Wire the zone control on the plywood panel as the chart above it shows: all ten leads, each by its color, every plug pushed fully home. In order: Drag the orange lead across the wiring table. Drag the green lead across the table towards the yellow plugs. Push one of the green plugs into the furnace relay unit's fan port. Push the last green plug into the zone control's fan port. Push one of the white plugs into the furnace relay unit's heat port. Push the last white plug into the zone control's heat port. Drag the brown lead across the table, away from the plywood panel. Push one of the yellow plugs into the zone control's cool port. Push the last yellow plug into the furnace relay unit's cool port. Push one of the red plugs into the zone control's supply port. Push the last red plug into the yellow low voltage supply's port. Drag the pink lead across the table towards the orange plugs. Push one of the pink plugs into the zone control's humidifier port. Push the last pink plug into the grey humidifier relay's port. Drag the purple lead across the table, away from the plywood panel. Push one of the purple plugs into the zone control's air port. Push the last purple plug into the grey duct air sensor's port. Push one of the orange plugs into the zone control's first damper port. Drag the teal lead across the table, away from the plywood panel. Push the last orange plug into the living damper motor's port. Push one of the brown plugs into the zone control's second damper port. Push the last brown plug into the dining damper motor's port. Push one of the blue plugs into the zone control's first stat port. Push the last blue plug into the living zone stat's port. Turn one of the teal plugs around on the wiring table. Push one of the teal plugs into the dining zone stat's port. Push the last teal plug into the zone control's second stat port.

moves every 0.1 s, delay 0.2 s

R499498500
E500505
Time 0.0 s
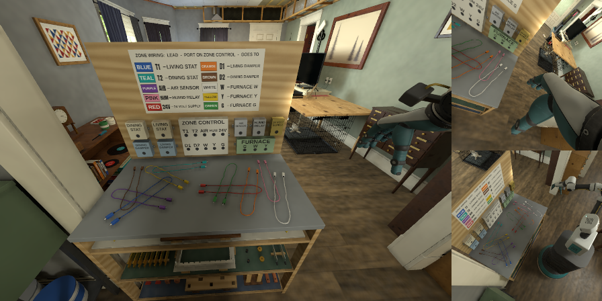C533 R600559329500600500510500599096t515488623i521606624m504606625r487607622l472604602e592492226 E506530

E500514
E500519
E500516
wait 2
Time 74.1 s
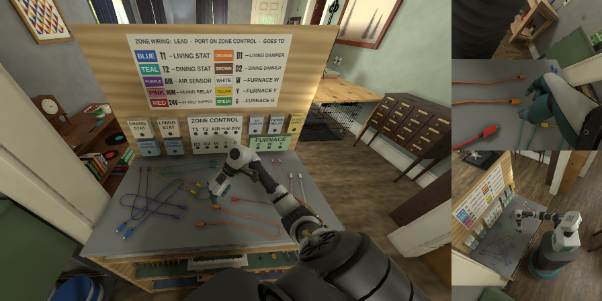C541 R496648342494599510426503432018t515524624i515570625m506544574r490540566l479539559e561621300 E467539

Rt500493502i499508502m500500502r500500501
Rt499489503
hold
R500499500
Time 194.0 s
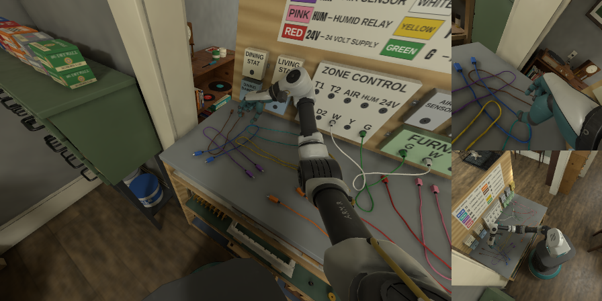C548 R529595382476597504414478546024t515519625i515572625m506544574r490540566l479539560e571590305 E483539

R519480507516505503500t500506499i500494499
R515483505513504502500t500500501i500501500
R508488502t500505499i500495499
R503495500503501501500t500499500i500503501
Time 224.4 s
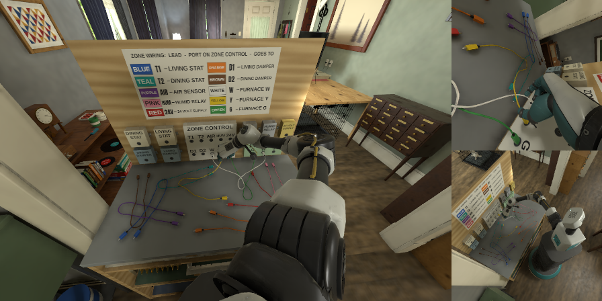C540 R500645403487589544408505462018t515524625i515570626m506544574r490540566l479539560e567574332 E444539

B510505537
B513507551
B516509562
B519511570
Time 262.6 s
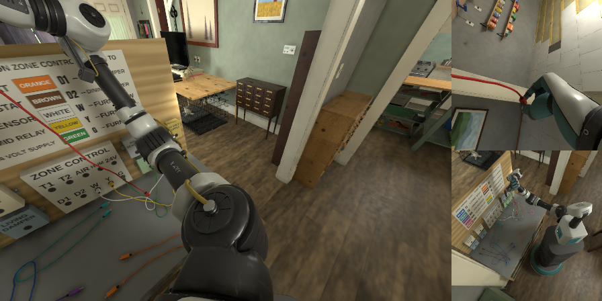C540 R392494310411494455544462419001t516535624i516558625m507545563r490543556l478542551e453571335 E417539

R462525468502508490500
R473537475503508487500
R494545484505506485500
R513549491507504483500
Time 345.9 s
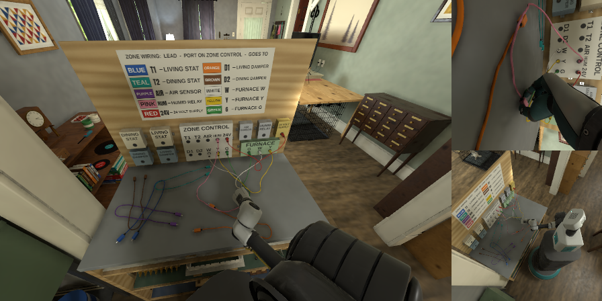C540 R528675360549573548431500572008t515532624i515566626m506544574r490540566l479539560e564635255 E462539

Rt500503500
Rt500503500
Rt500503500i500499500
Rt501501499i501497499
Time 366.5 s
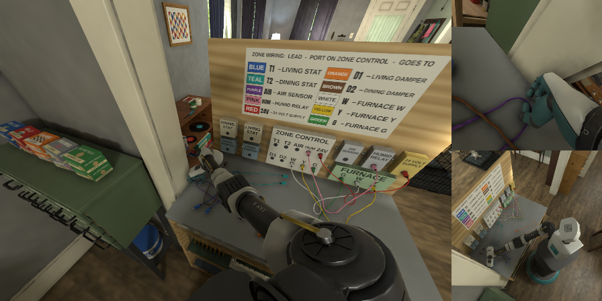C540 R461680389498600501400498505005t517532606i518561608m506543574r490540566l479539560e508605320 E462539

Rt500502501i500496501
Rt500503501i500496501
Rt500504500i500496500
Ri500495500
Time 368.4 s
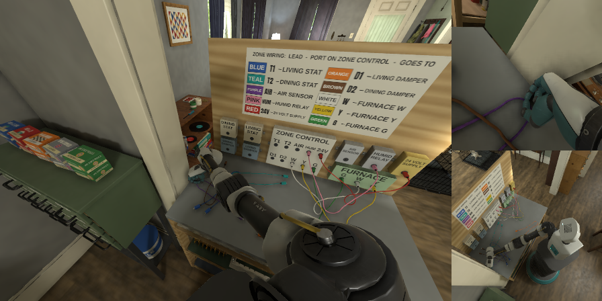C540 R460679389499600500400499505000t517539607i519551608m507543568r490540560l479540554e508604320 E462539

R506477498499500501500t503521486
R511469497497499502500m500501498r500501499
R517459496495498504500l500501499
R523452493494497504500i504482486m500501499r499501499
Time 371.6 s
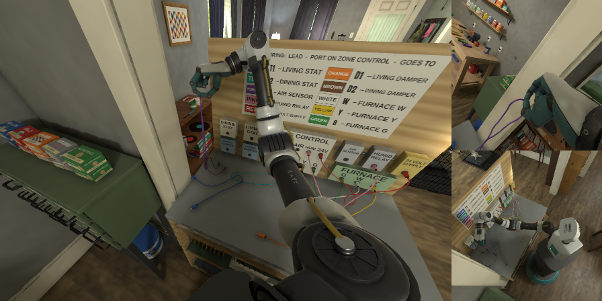C540 R479550379453587486414451488000t517539607i519551608m507545563r490543556l478542551e539575337 E462539

R500499497
hold
hold
hold
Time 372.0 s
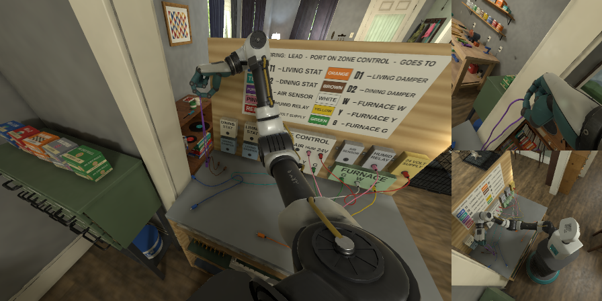C540 R479550379453587486414451488000t517539607i519551608m507545563r490543556l478542551e539576337 E462539

hold
hold
hold
hold
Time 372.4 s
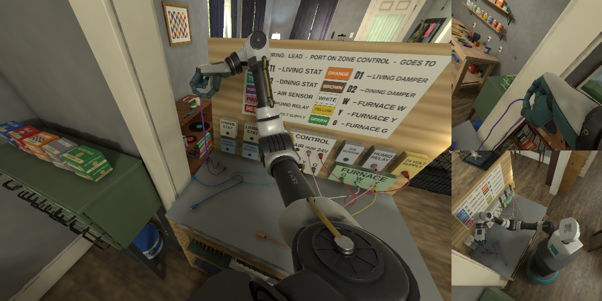C540 R479550378453587486414451488000t517539607i519551608m507545563r490543556l478542551e539576337 E462539

hold
hold
hold
hold
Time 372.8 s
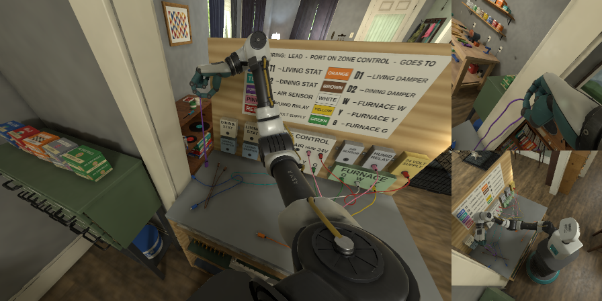C540 R479550378453587486414451488000t517539607i519551608m507545563r490543556l478542551e539576337 E462539

hold
hold
hold
hold
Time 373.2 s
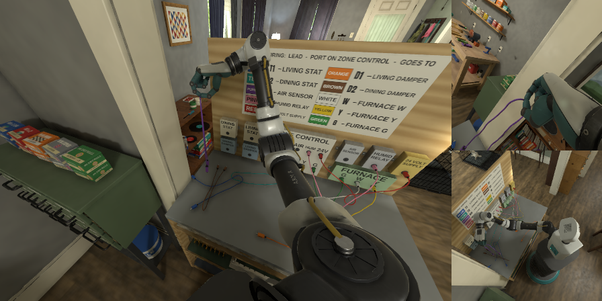C540 R479550378453587486414451488000t517539607i519551608m507545563r490543556l478542551e539576337 E462539

hold
hold
hold
hold
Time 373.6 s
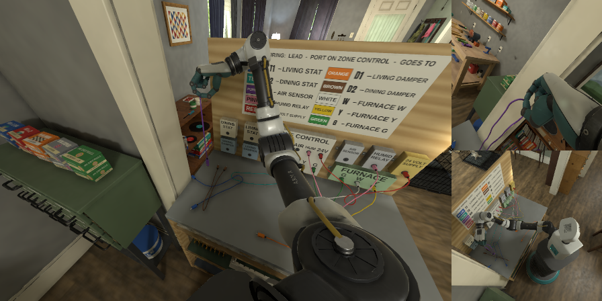C540 R479550378453587486414451488000t517539607i519551608m507545563r490543556l478542551e539576337 E462539

hold
hold
hold
hold
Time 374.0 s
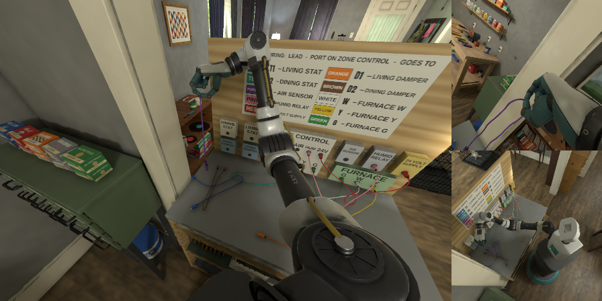C540 R479550378453587486414451488000t517539607i519551608m507545563r490543556l478542551e539576337 E462539

hold
hold
hold
hold
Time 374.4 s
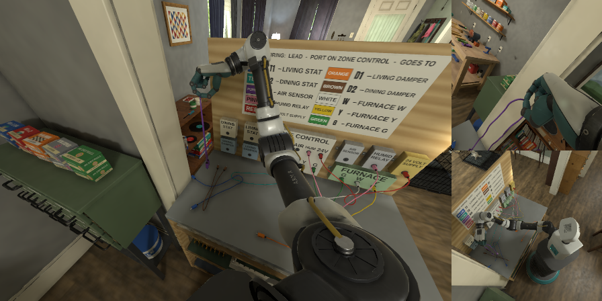C540 R479550378453587486414451488000t517539607i519551608m507545563r490543556l478542551e539576337 E462539

hold
hold
hold
hold
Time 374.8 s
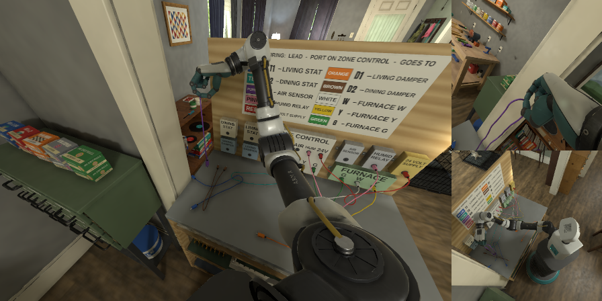C540 R479550378453587486414451488000t517539607i519551608m507545563r490543556l478542551e539576337 E462539

hold
hold
hold
hold
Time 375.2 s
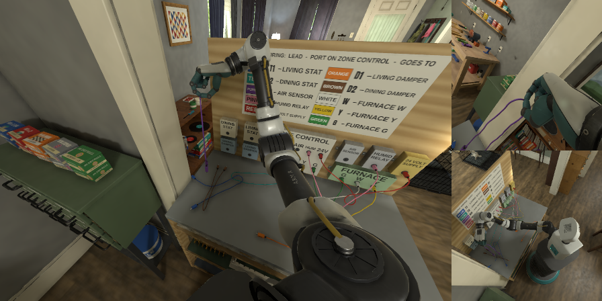C540 R479550378453587486414451488000t517539607i519551608m507545563r490543556l478542551e539576337 E462539

hold
hold
hold
hold
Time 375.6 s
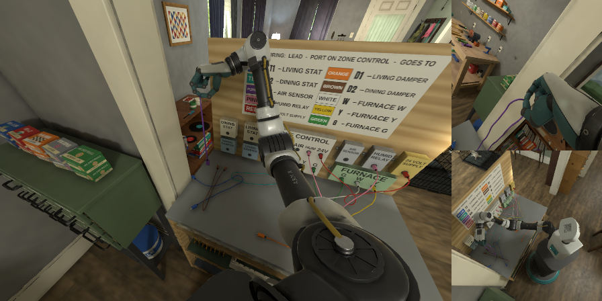C540 R479550378453587486414451488000t517539607i519551608m507545563r490543556l478542551e539576337 E462539

hold
hold
hold
hold
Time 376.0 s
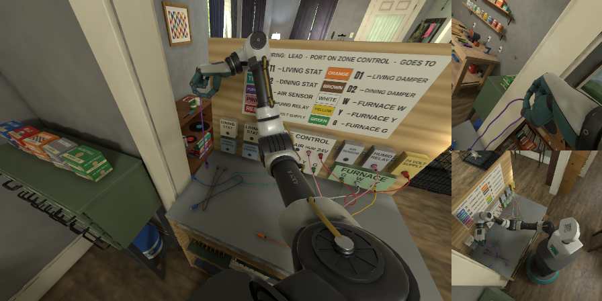C540 R479550378453587486414451488000t517539607i519551608m507545563r490543556l478542551e539576337 E462539

hold
hold
hold
hold
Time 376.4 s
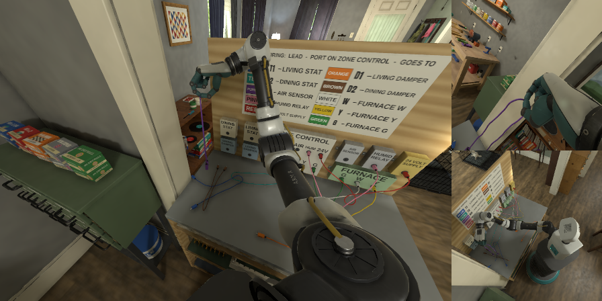C540 R479550378453587486414451488000t517539607i519551608m507545563r490543556l478542551e539576337 E462539

hold
hold
hold
hold
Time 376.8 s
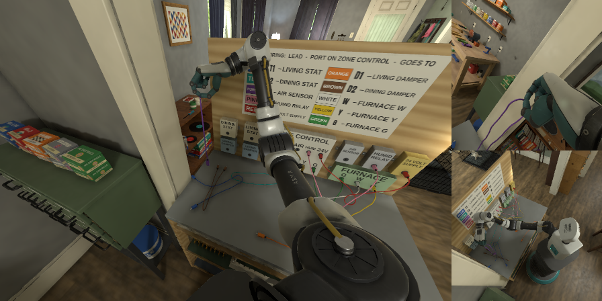C540 R479550378453587486414451488000t517539607i519551608m507545563r490543556l478542551e539576337 E462539

hold
hold
hold
hold
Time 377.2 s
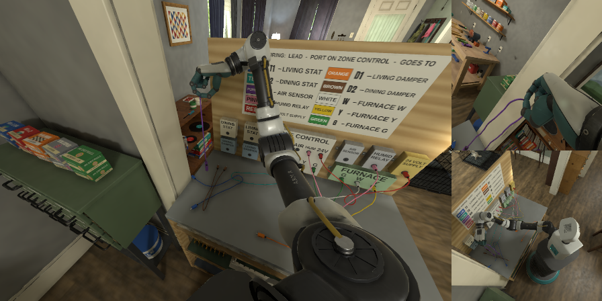C540 R479550378453587486414451488000t517539607i519551608m507545563r490543556l478542551e539576337 E462539

hold
hold
hold
hold
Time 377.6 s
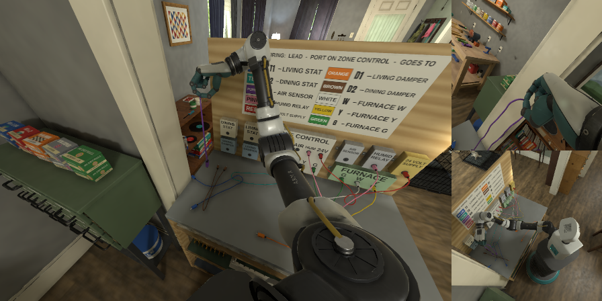C540 R479550378453587486414451488000t517539607i519551608m507545563r490543556l478542551e539576337 E462539

hold
hold
hold
hold
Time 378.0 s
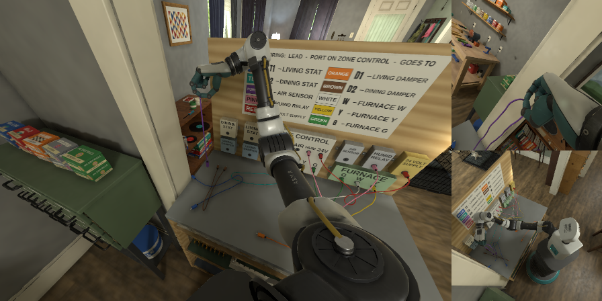C540 R479550378453587486414451488000t517539607i519551608m507545563r490543556l478542551e539576337 E462539

hold
hold
hold
hold
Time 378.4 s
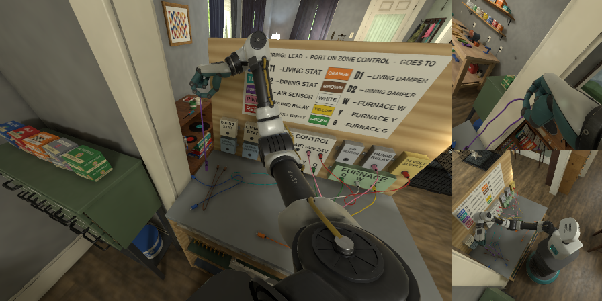C540 R479550378453587486414451488000t517539607i519551608m507545563r490543556l478542551e539576337 E462539

hold
hold
hold
hold
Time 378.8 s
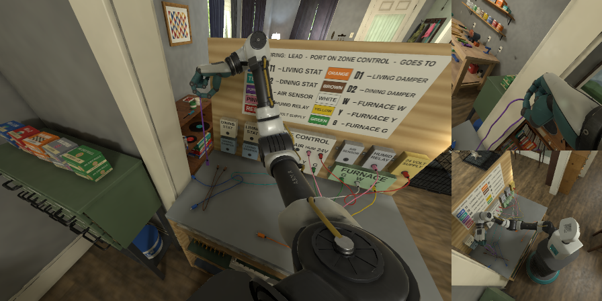C540 R479550378453587486414451488000t517539607i519551608m507545563r490543556l478542551e539576337 E462539

hold
hold
hold
hold
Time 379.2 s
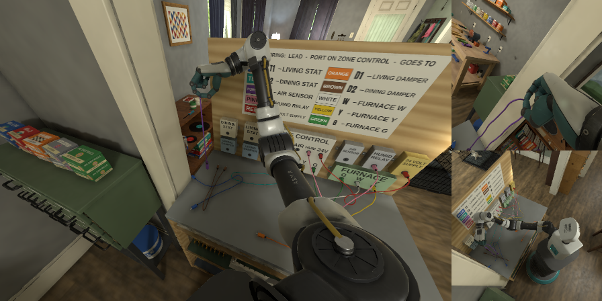C540 R479550378453587486414451488000t517539607i519551608m507545563r490543556l478542551e539576337 E462539

hold
hold
hold
hold
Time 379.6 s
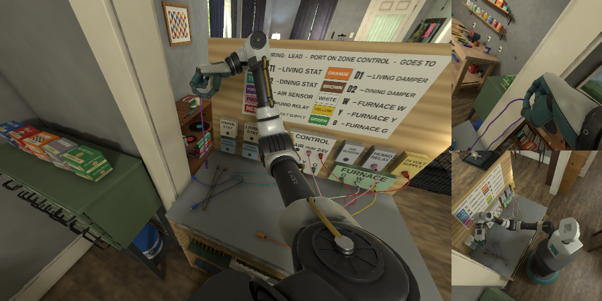C540 R479550378453587486414451488000t517539607i519551608m507545563r490543556l478542551e539576337 E462539

hold
hold
hold
hold
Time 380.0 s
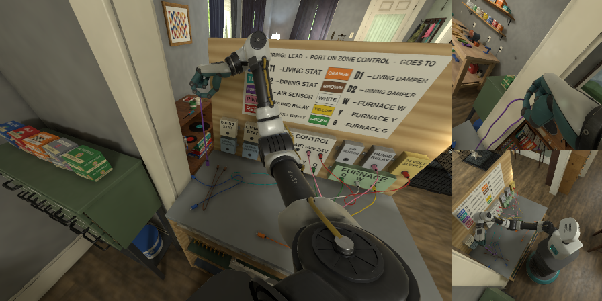C540 R479550378453587486414451488000t517539607i519551608m507545563r490543556l478542551e539576337 E462539

hold
hold
hold
hold
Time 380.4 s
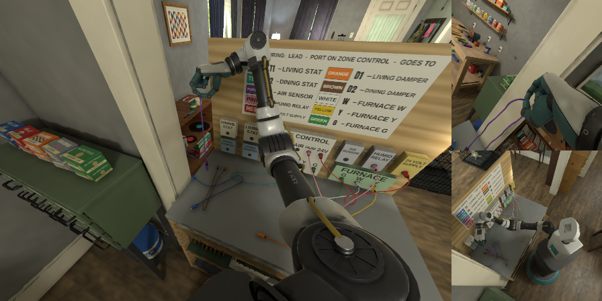C540 R479550378453587486414451488000t517539607i519551608m507545563r490543556l478542551e539576337 E462539

hold
hold
hold
hold
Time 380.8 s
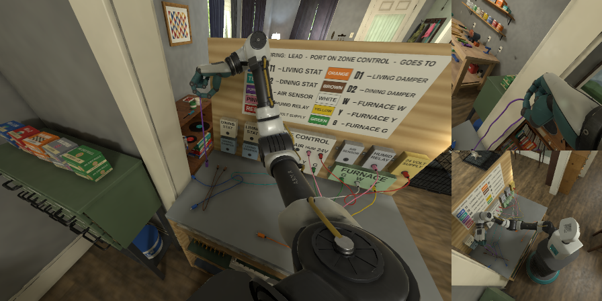C540 R479550378453587486414451488000t517539607i519551608m507545563r490543556l478542551e539576337 E462539

hold
hold
hold
hold
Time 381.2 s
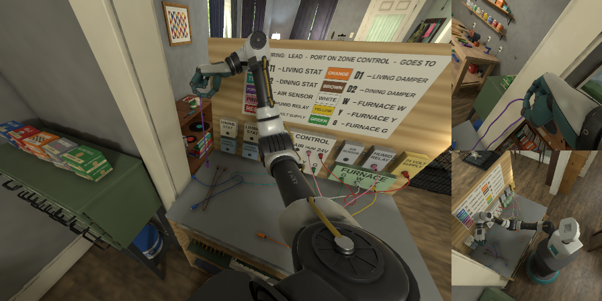C540 R479550378453587486414451488000t517539607i519551608m507545563r490543556l478542551e539576337 E462539

hold
hold
hold
hold
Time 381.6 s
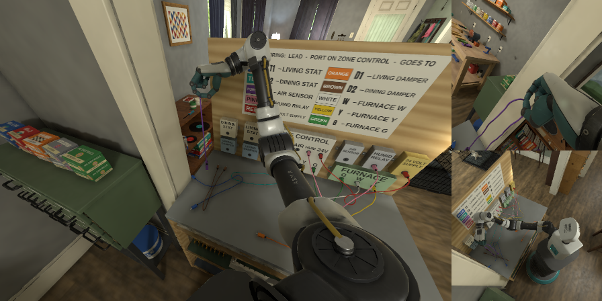C540 R479550378453587486414451488000t517539607i519551608m507545563r490543556l478542551e539576337 E462539

hold
hold
hold
hold
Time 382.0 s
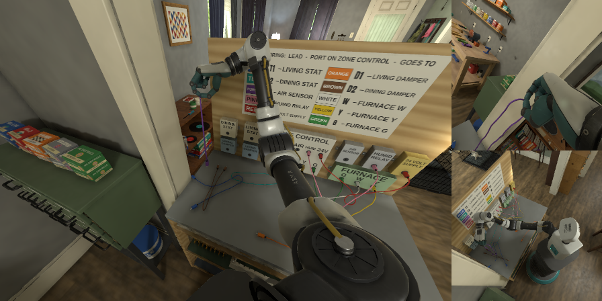C540 R479550378453587486414451488000t517539607i519551608m507545563r490543556l478542551e539576337 E462539

hold
hold
hold
hold
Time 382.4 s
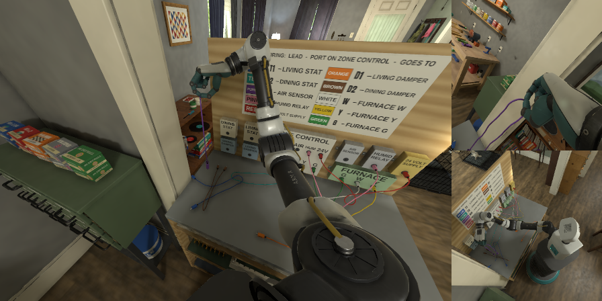C540 R479550378453587486414451488000t517539607i519551608m507545563r490543556l478542551e539576337 E462539

hold
hold
hold
hold
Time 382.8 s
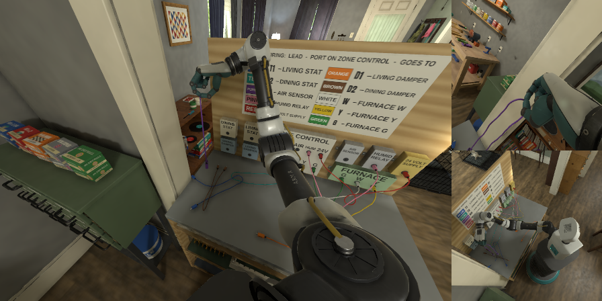C540 R479550378453587486414451488000t517539607i519551608m507545563r490543556l478542551e539576337 E462539

hold
hold
hold
hold
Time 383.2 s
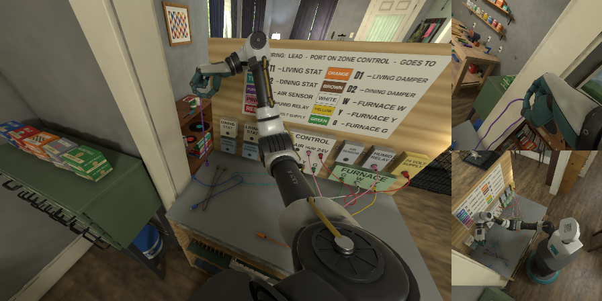C540 R479550378453587486414451488000t517539607i519551608m507545563r490543556l478542551e539576337 E462539

hold
hold
hold
hold
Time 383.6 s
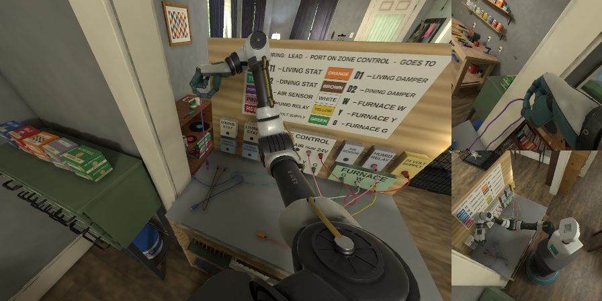C540 R479550378453587486414451488000t517539607i519551608m507545563r490543556l478542551e539576337 E462539

hold
hold
hold
hold
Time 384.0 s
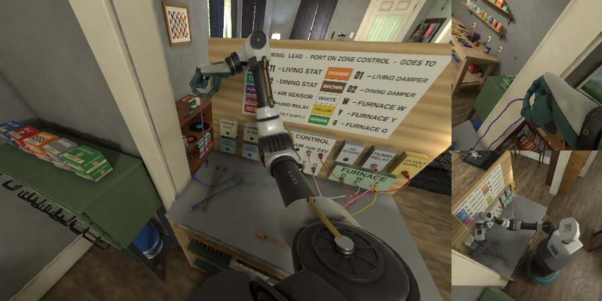C540 R479550378453587486414451488000t517539607i519551608m507545563r490543556l478542551e539576337 E462539

hold
hold
hold
hold
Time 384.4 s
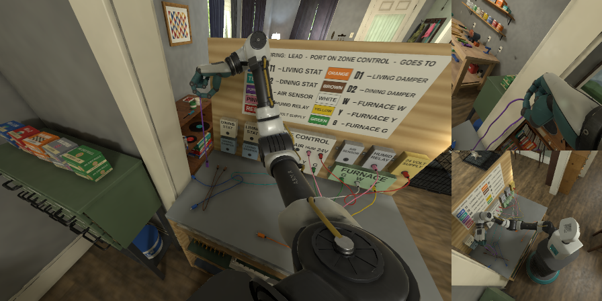C540 R479550378453587486414451488000t517539607i519551608m507545563r490543556l478542551e539576337 E462539

hold
hold
hold
hold
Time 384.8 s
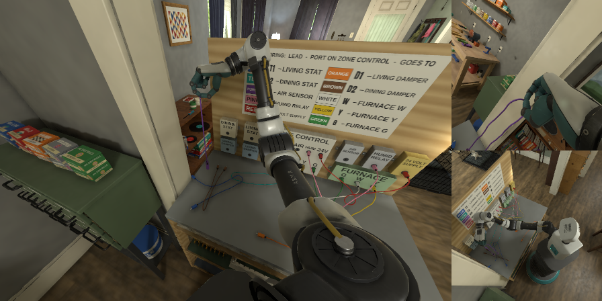C540 R479550378453587486414451488000t517539607i519551608m507545563r490543556l478542551e539576337 E462539

hold
hold
hold
hold
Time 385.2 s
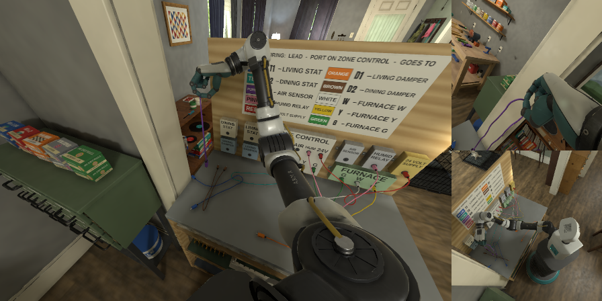C540 R479550378453587486414451488000t517539607i519551608m507545563r490543556l478542551e539576337 E462539

hold
hold
hold
hold
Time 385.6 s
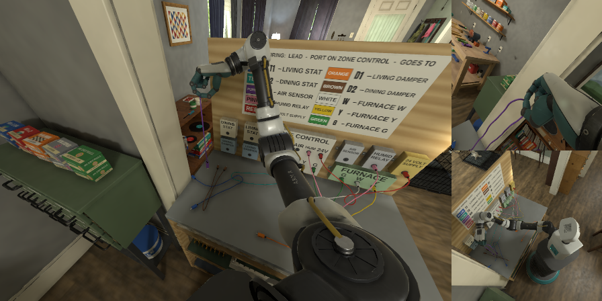C540 R479550378453587486414451488000t517539607i519551608m507545563r490543556l478542551e539576337 E462539

hold
hold
hold
hold
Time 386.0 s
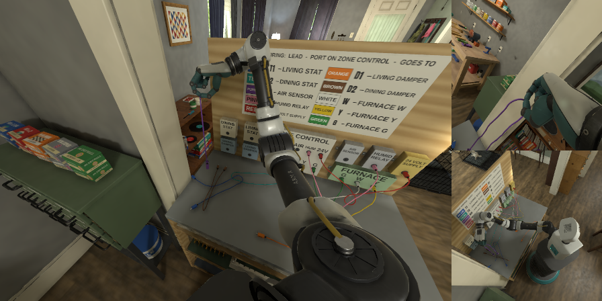C540 R479550378453587486414451488000t517539607i519551608m507545563r490543556l478542551e539576337 E462539

hold
hold
hold
hold
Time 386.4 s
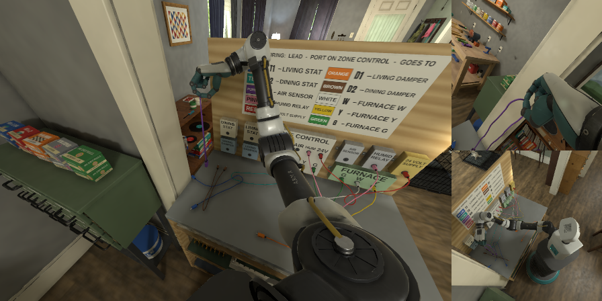C540 R479550378453587486414451488000t517539607i519551608m507545563r490543556l478542551e539576337 E462539

hold
hold
hold
R517505498500500499500
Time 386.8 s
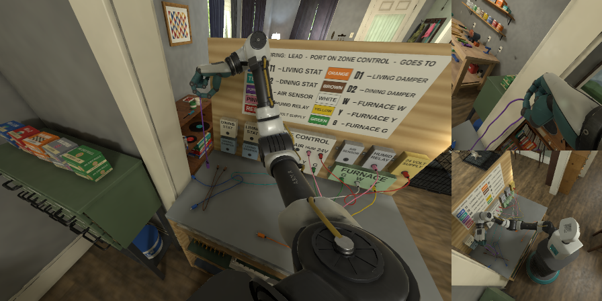C540 R479550378453587486414451488000t517539607i519551608m507545563r490543556l478542551e539576337 E462539

R535511498500500497500
R551517497500499496500
R555517494500499495500
R556517493500499494500
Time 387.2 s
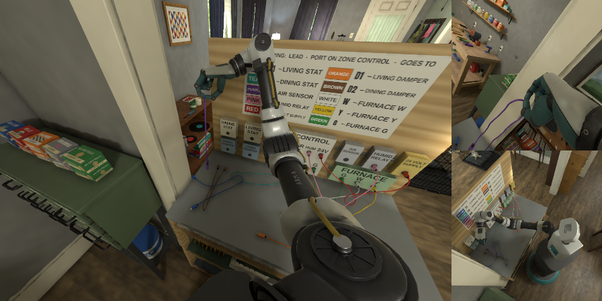C540 R485553378454588486413453488000t517539607i519551608m507545563r490543556l478542551e546576336 E462539

R555517493500499494500
R555516493500499494500
R556517493499499494500
R556517493499499493500
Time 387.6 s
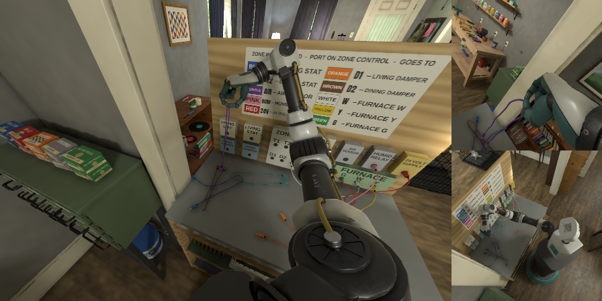C540 R505560377460591486410459487000t517539607i519551608m507545563r490543556l478542551e564576331 E462539

R556518494499500493500
R556518496500501492500
R556518498500501492500
R554522501500500492500
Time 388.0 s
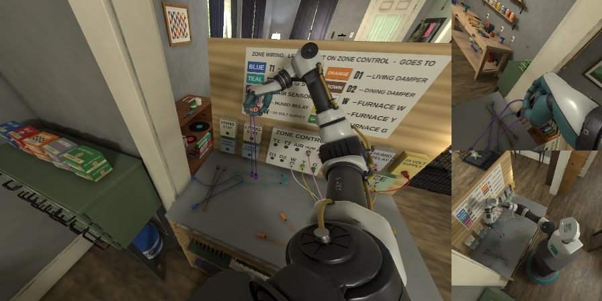C540 R527567375468594485407466487000t517539607i519551608m507545563r490543556l478542551e582569322 E462539

R551527503500500492500
R544534502500497491500
R537541498500494491500t503521485
R525547490498490492500
